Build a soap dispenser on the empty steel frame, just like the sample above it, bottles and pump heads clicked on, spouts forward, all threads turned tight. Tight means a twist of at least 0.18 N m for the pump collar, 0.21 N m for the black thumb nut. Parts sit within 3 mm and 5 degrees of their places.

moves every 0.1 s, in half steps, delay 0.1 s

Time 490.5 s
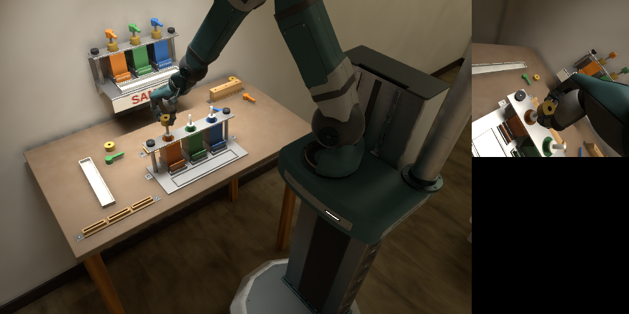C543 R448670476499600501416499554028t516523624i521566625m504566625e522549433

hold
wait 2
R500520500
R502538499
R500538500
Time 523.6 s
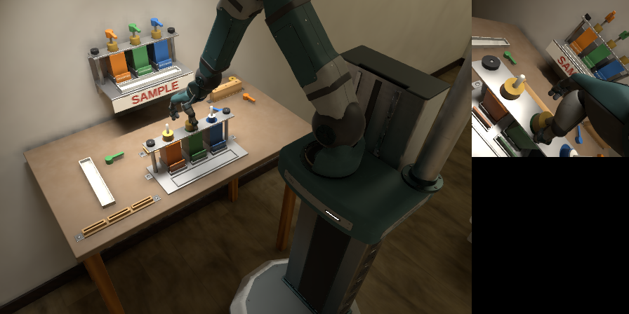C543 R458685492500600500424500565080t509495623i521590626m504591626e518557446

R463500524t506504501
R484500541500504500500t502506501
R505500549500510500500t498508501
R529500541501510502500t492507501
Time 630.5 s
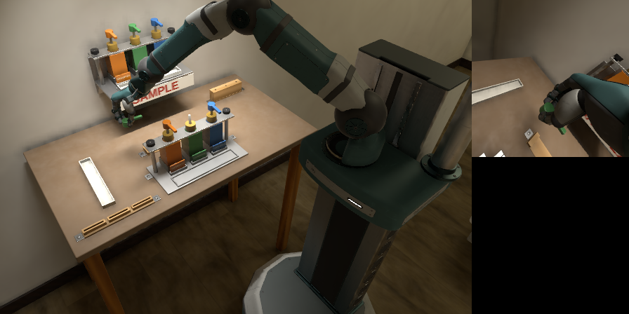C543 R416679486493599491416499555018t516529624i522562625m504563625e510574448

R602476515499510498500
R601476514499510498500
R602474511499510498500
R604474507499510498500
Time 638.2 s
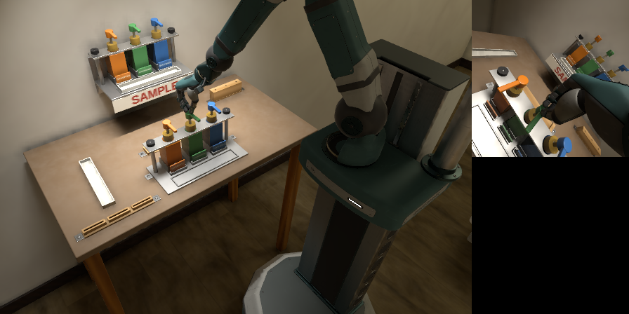C543 R466669488500600500418499557002t516538624i521555625m504555625e538549443

hold
hold
Ri500502501m500502501
R506500498
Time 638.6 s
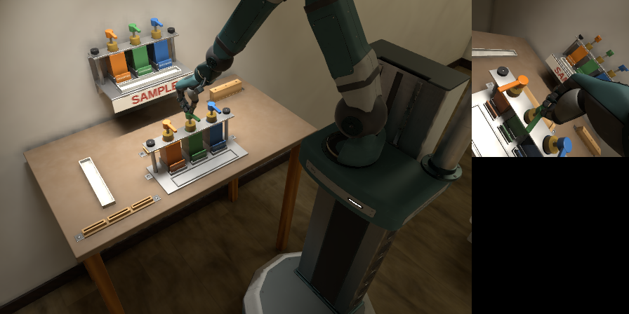C543 R466669488499600500418499557003t516538624i521555625m504556625e538549443

R514490496
R526488493500502500500i500502500
R541490490500504500500i500500499m500499500
R546500487
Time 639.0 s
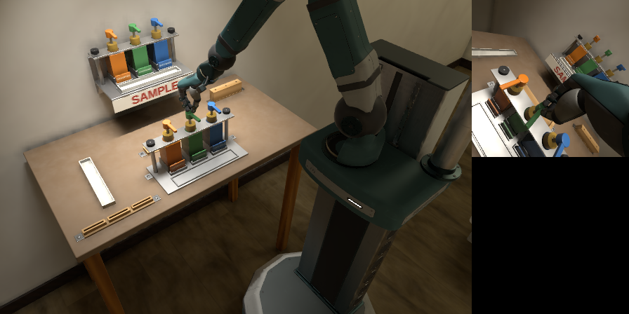C543 R468667488500600500418500557005t516538624i521557626m504557626e541547441

R540512489499504498500i500499500
R527520494
R512526497
R501524494
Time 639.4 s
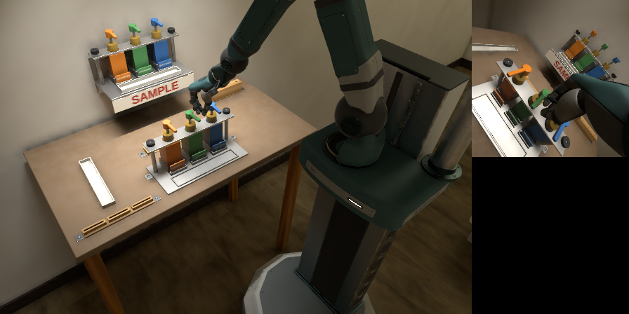C543 R477669485500600500420500559004t516538624i521557626m504556626e544545440

R495512492500498500500
R495504492
R498500497500498500500
R501490502
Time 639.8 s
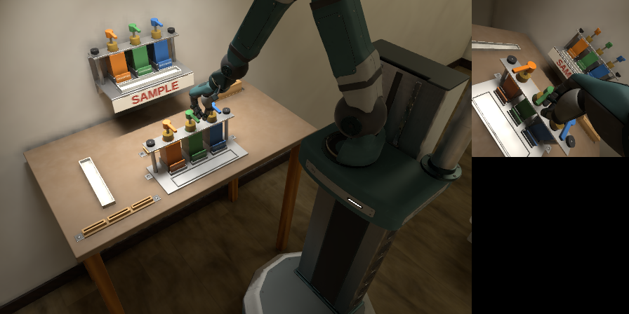C543 R476672484500600500419500559003t516538624i521556626m504556626e542547441

R503474505500502500500
R494470509
R469480515500498500500
R450494518500496500500
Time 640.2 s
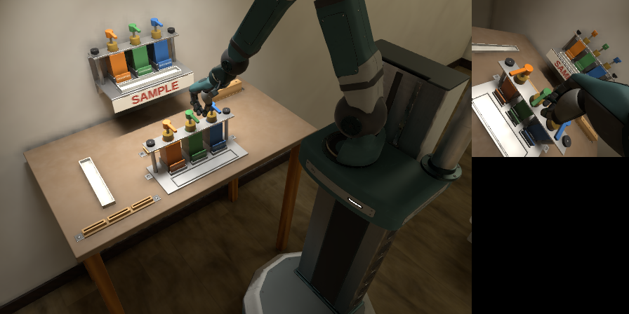C543 R476668485500600500419500559003t516538624i521556626m504556626e544545440

R449502516500496500500
R464506511
R482510505
R494512502
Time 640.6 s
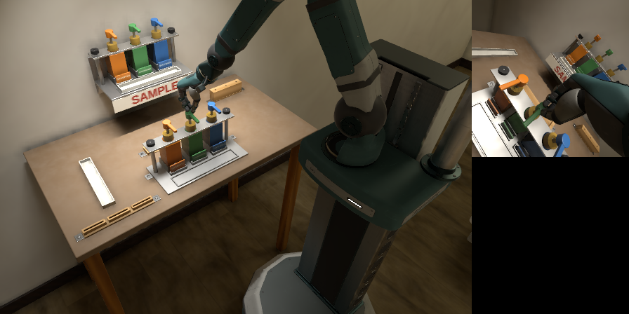C543 R467668488500600500418501557003t516538624i521556626m504556626e539548442

hold
Rm500501500
hold
Rm500502500
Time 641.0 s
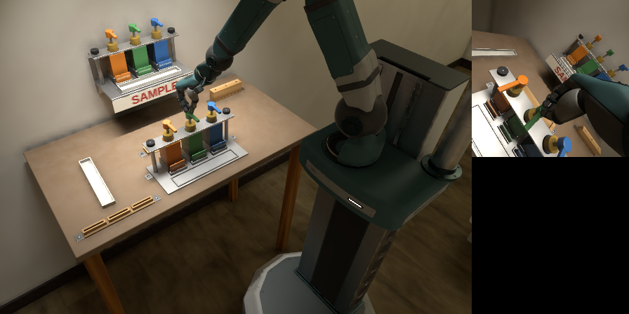C543 R466669489500600500418500557002t516538624i521555625m504555625e538549443

R502506499m500502501
Ri500502501
hold
hold
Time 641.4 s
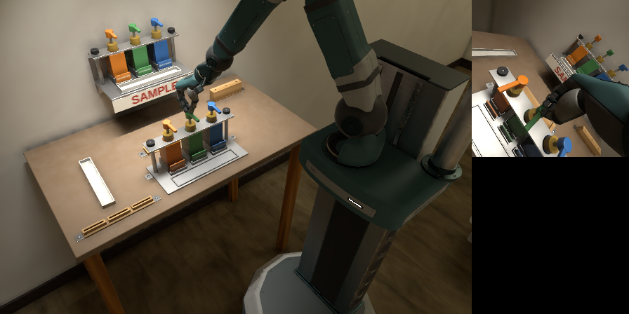C543 R466669488500600500418500557003t516538624i521555625m504556625e538549443

R502512499
R502518499i500503500
R502522499
R502524499t499500501
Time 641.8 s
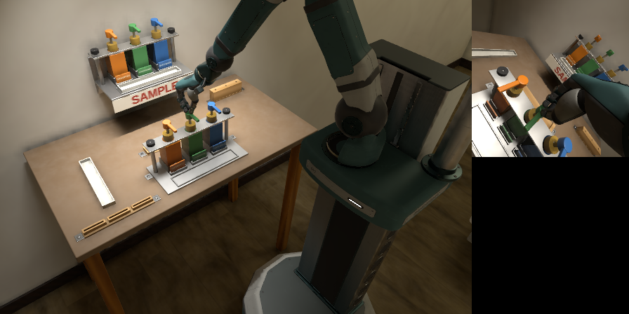C543 R465669488499600500418499557003t516538624i521555625m504556625e538549443

R502524499i500502500
Rt500508498i500497499m500499500
R502516499t501514494i499491497m500496498
R500508500t501514494
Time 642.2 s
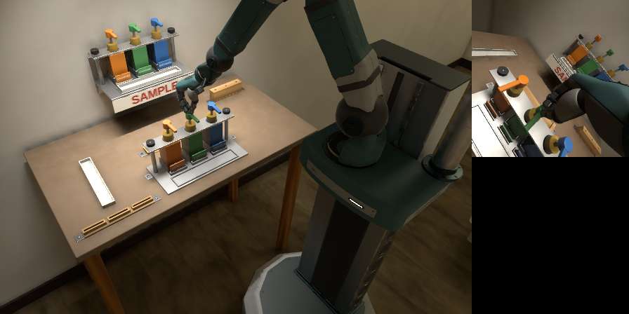C543 R466669488499600500418499557002t515538624i521555624m504556625e537549443

R498498501t501511496i500495499m500497499
R499492503t501508497
R501492502t500495502i501504501m500504502
Ri500504501m500504502
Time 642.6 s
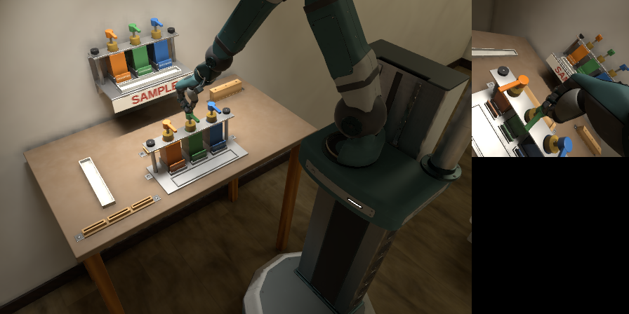C543 R466669488500600500418500557000t515543622i521552624m504552623e538549443

hold
hold
R499500498508490497500t501487500i500513500m500513500
R498500497513480494500t501479500i500520500m500520500
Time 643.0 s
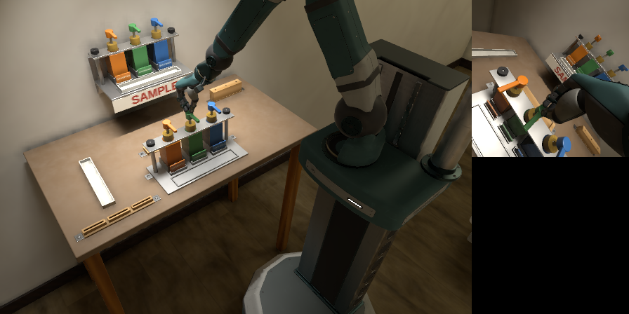C543 R466668488500600500418500557003t515538624i521556625m504556625e538548443

R498500497516474492500m500517500
R498500497519470493500t500489500m500510500
R500502496521470492500
R500508496519472493500
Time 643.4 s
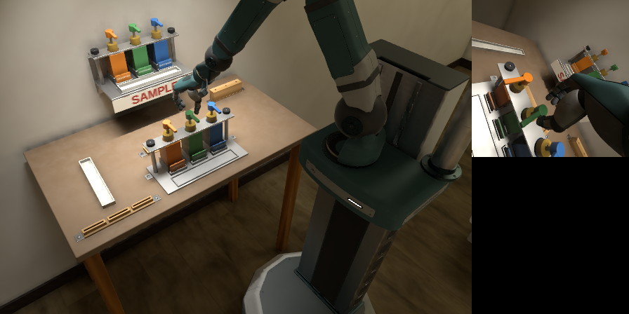C543 R465668488504599512409499541041t515519624i521575625m504575625e538548442

R501520497515478493500
R499530498511484495500
R499528498
R499520498502496499500
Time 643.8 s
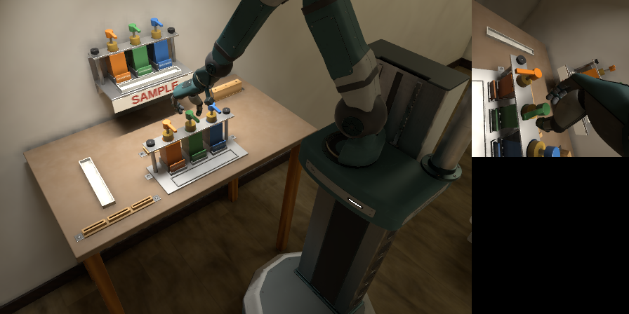C543 R466672488506597525403500525044t515517624i521576625m504576625e536550443

R500512500
hold
R500502500
hold
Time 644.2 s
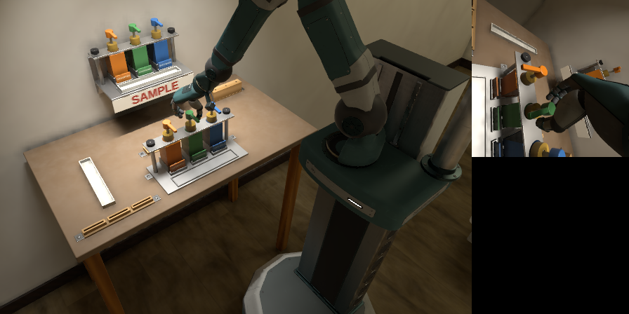C543 R465675488506596526403500523044t515517624i521576625m504576625e534551444

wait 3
Rt500506500i500496500m500495500
hold
Ri500496500
Rt500504500i500496500m500495500
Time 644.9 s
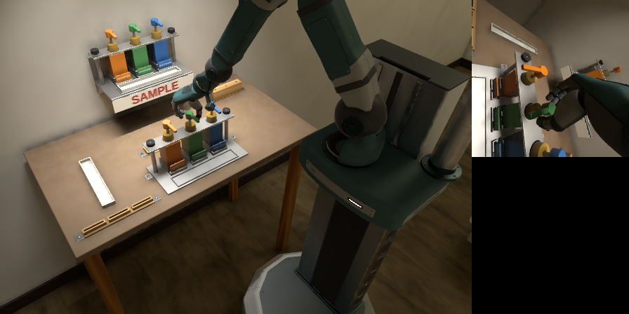C543 R465675488506596526403500523037t515521624i521573625m504573625e534551444

Rt500504500i500496500
Ri500496500m500495500
Rt500504500i500496500m500495500
Rt500504500i500496500m500495500
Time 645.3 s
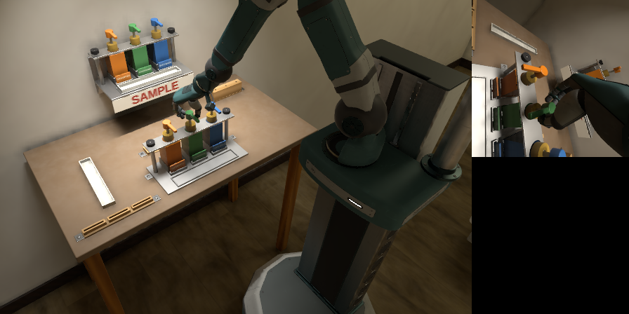C543 R465675488506596526403500523028t515525624i521568625m504568625e534551444

Rt500501500i500496500m500495500
Rt500499500i500496500m500501500
Ri500496500m500501500
Rt500504499i500500499m500498499
Rt501510498i500497499m500496499
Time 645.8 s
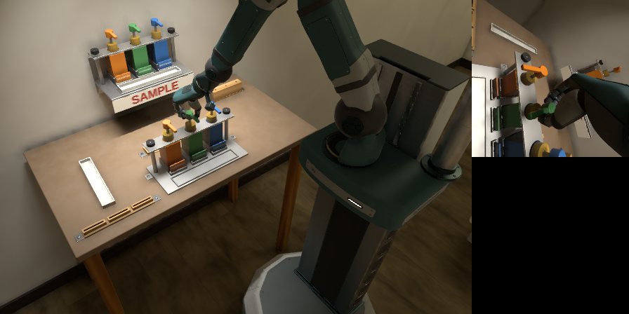C543 R465675488506596526403500523021t515528624i521564625m504564625e534551444

hold
R500496500i500495499m500496499
R500492500t502509498
R500490500t502510497i499494498m500495498
Rt502511497i499493498
Rt502512497
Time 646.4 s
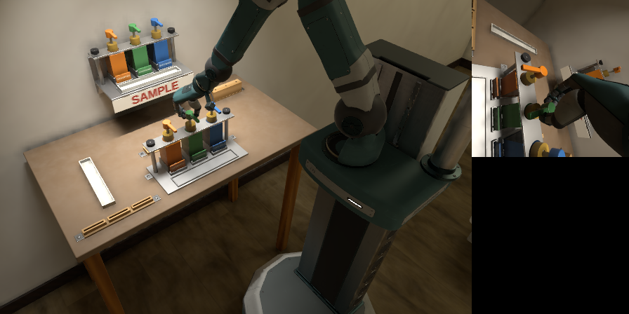C543 R465675488506596525403500523019t514529624i521563625m504564626e534551444

Rm501494498
hold
Rt502506499i500497499m500497499
R500496500t500500499i500500499m499500500
Rt500498500i500502500m499502500
Rt500496500i500504500m500505500
R501484502t501490500i500511500m500512499
R499464503499502498500t502476500i500522501m501522500
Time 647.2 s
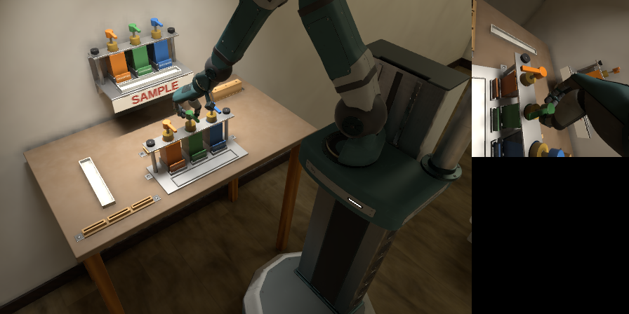C543 R465674488506596526403500523026t513525624i521566625m503567626e534551444

R494464506492506495500t501468500i500531501m500530500
R485486514486510490500t501472499i500528500m501528500
R477506520481514486500t500482498m500520499
R474512522478516483500i500509498
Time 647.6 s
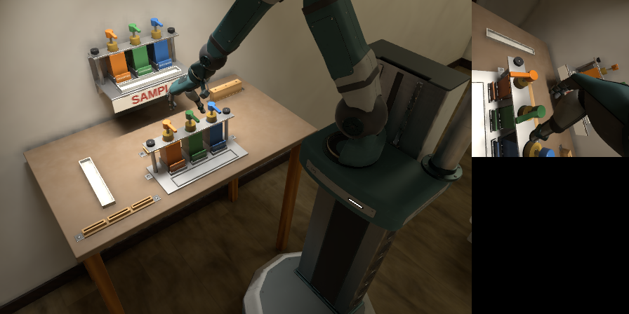C543 R463669490512598518404507528093t515492624i521600626m504600626e536550443

R475512521479516482500
R477510520480514484500
R476512518483516485500
R475512521483516485500
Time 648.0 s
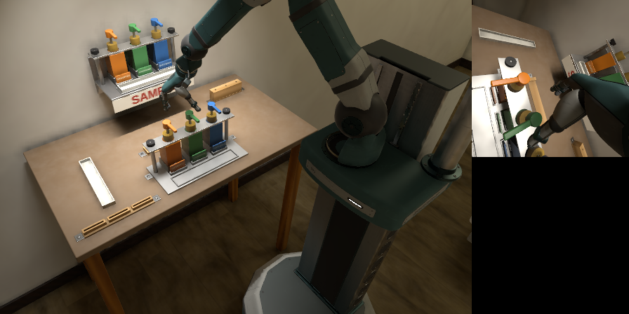C543 R458671493526597501410524537096t515488623i521606624m504606625e529556448

R475512521482516483500
R475512521482518483500
R475514521484518482500
R475514521484516482500
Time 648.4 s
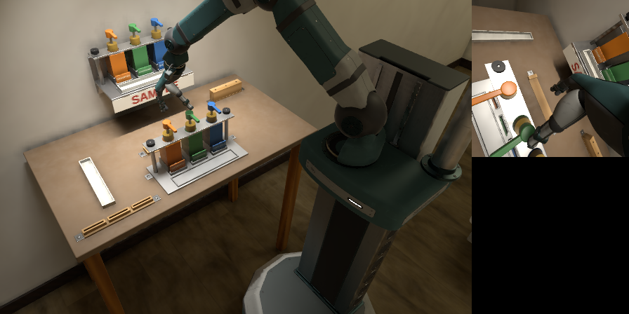C543 R453674497537592484419540543096t515488623i521606624m504607625e522565454

R479516518485516484500
R479522516488516484500
R488534510491512489500
R497550502
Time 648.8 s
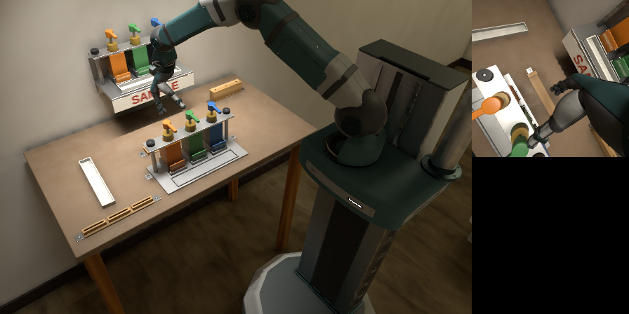C543 R449678500545584469431555547096t515488623i521606624m504607625e514578460

R508550495499500498500
R515540490
R515528490
R512524492
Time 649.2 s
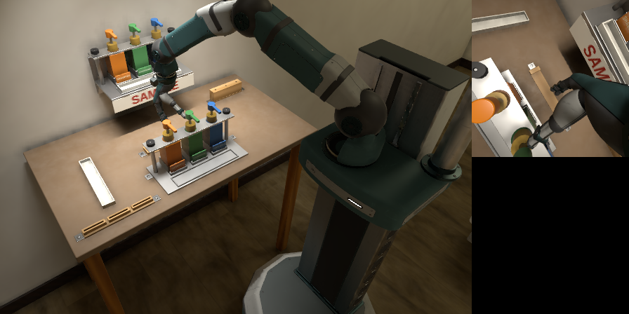C543 R451688499546583468432556547096t515488623i521606624m504607625e511583462

R506522494
R501522497
R503524498t501502501
R505526497
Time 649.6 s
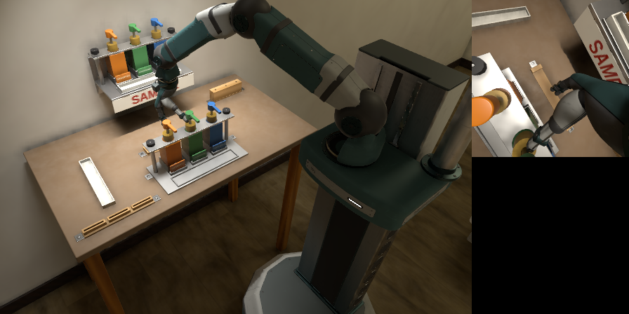C543 R451691499546582468432557547096t514483621i521606624m504607625e511584462

R507524496t502508503
Rt502511504
R508510495t502514505
R508500495t502517506
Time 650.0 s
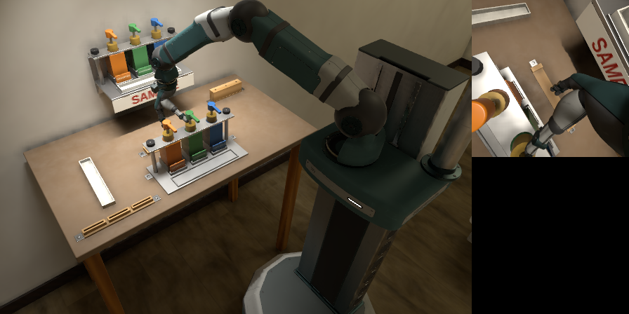C543 R451693499548581467433558546096t515478619i521606624m504607625e510587463

R507492493t502518506
R506486494t502517505
R500482500t502514504
R490480506t502511503
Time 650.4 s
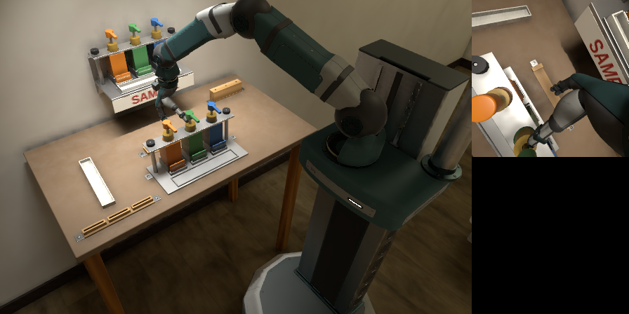C543 R452690498547582467433558547096t515490624i521606624m504607625e511584462

R485482510
R487486509t500496499
R492490505t499491498
Rt499490497
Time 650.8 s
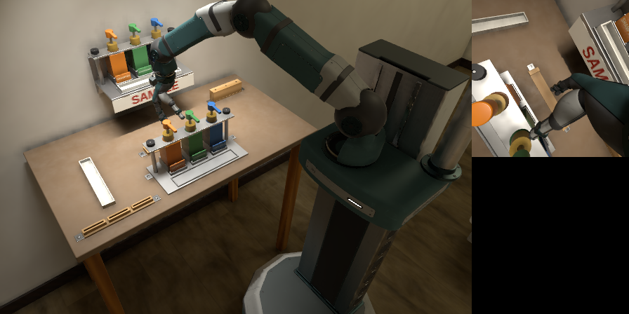C543 R450686500546583468432556547095t516496625i521606624m504607625e511584462

Rt499494498
hold
hold
R500494500t500513501i500489501m500488500
R500488500i500488501
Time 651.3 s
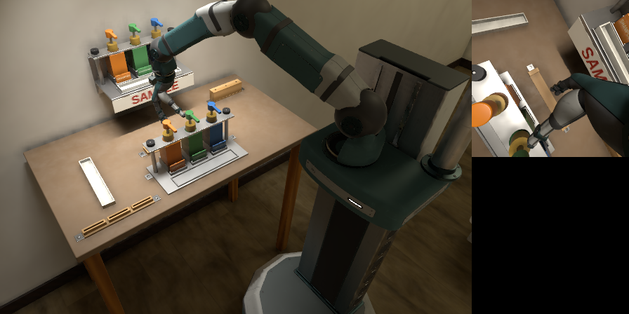C543 R449686500546583468432556547096t515488623i521605624m504606625e511584462

Rt500506501i500494500m500489500
Ri500497500
hold
Rt500499499
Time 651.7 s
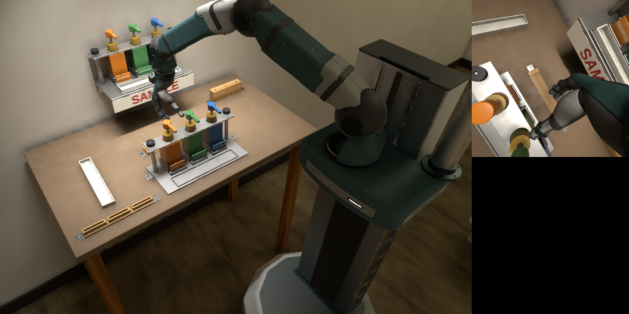C543 R449684500546583468432556547081t515498625i521595625m504593625e511583462

Rt500503500
Rt500501500m500499500
Rt500503500 B506500500
Rt500503500i500498500m500498500 B517500500
Rt500502500i500499500m500501500 B529500499
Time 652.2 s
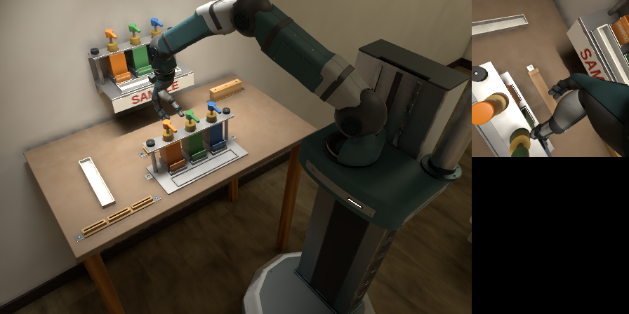C543 R449684500546583468432556547079t515499625i521593626m504593625e511583461

Rt500503500i500497500m500499500 B540500499
Rt499500500i500501500m500501500 B550500499
B557500499
Rt500499500 B561500498
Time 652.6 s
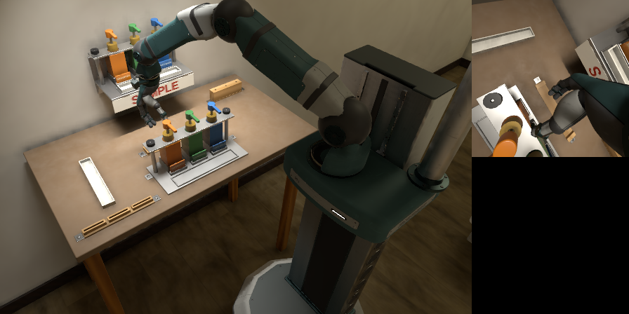C543 R436684490546583468432556547075t515502625i521591626m504592625e498583451

B564500498
B565500498
B564500498
B559500499
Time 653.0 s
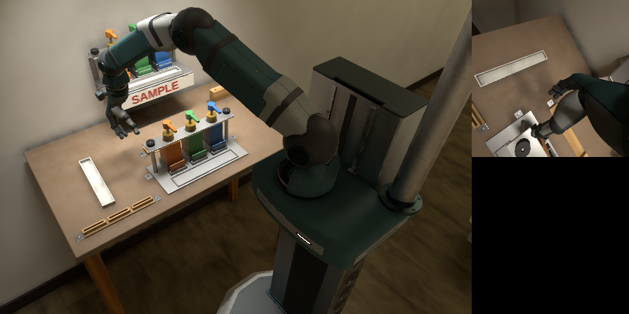C543 R415684474546583468432556548077t515501625i521593626m504593625e476583435

B551500499
B542500499
B533500499
B522500499
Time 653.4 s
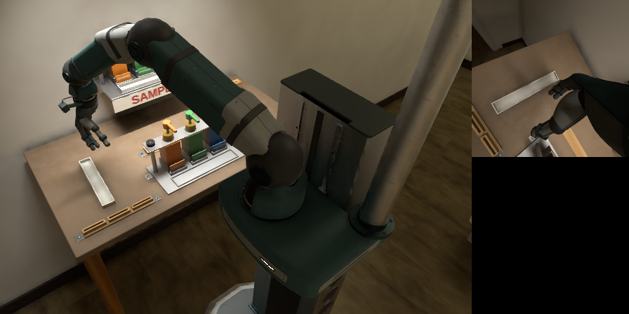C543 R397685461546583468432556548077t515501625i521593626m504593625e458583422

B510500500
hold
hold
hold
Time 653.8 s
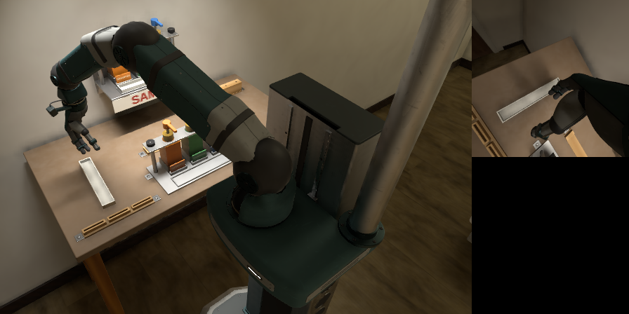C543 R392684458546583468432556548077t515501625i521593626m504593625e454583418

hold
R500510496504492507500
R498522494511484514500
R498530489516480518500
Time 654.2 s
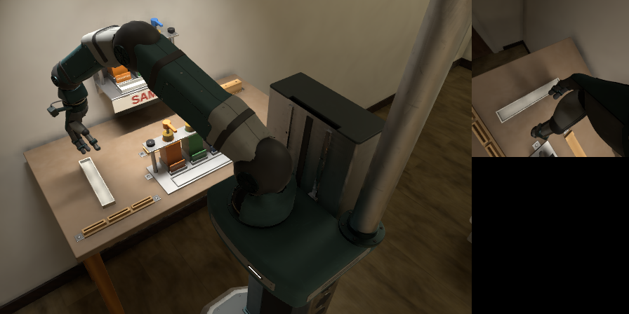C543 R392685458545584470430554547077t515501625i521593626m504593625e454582418

R498536489517478520500
R498536489520476520500
R498536489520476520500
R499538487522476519500
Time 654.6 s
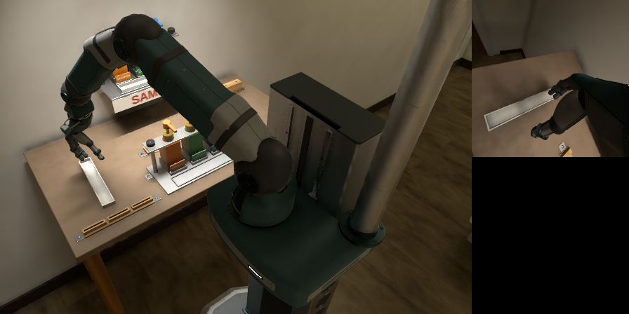C543 R391693456536593488417538540077t515501625i521593626m504593625e455578415

R499538487522476519500
R500538488524478518500
R500538488524478518500
R497538488524480518500
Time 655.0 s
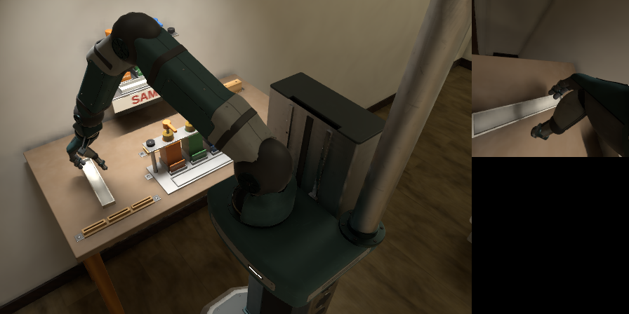C543 R390701455523597509406519529077t515501625i521593626m504593625e455577414

R498536489522480517500
R499530491519484511500
R500522493514488510500
R500514496509494506500
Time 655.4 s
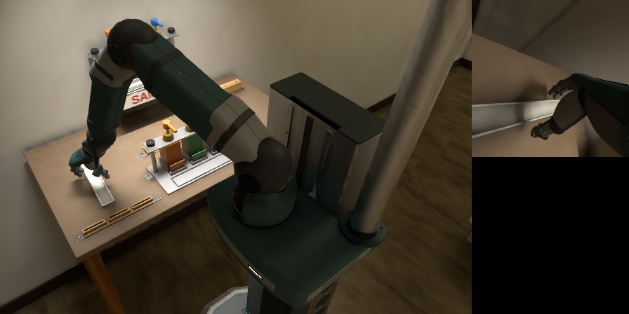C543 R390709453509596527402505517077t515501625i521593626m504593625e452581414

R500510496505496504500
hold
hold
hold
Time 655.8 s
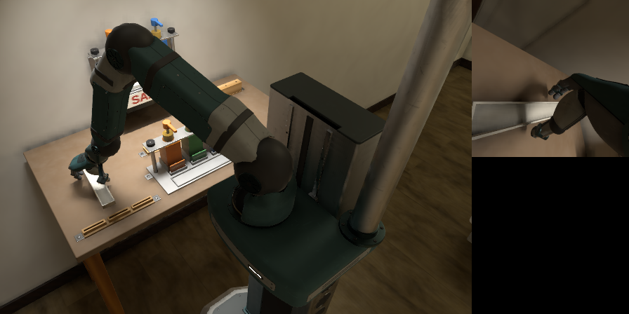C543 R389711453505595532401500514077t515501625i521593626m504593625e451582414

hold
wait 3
R499514503503498501500
R499528506
R498528504
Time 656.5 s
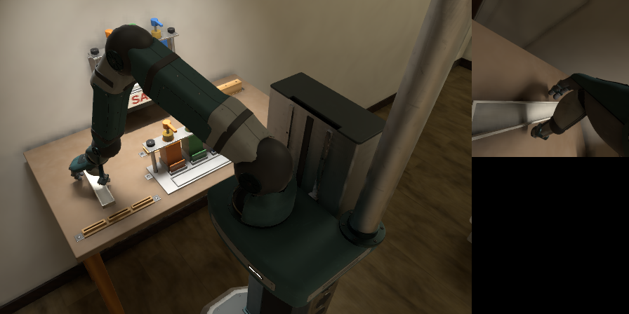C543 R389713453504594533401500513077t515501625i521593626m504593625e451583414

R500520500
R500510500491510501500
R499502503483520504500
R499500506480526506500
